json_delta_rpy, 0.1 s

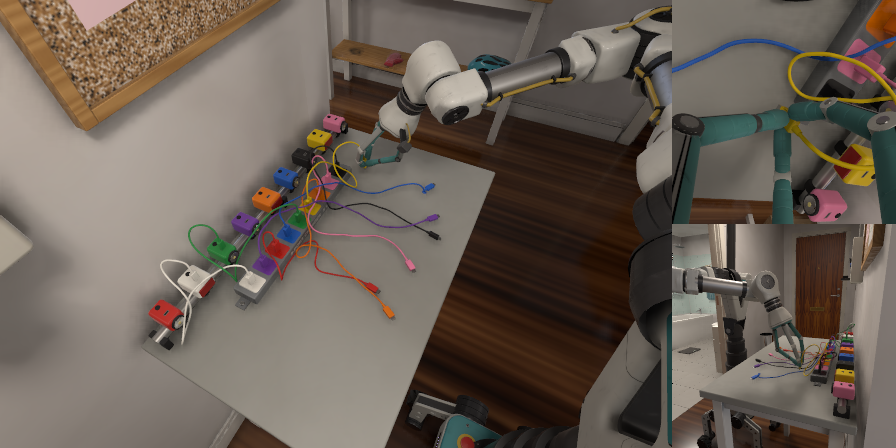R 552 -419 64, 42 1 -91, 91 1 42, 4, tips 0 -2 198, 10 5 199, -11 4 199. Base. Camera 277 201 681, 32 -53 -79, -88 -47 -4

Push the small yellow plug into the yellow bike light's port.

{"arm": {"position": {"x": 0.8, "y": 0.5, "z": 0.0}, "rotation": {"roll": 0.0, "pitch": -0.4, "yaw": 0.0}, "grip": 0.01}}
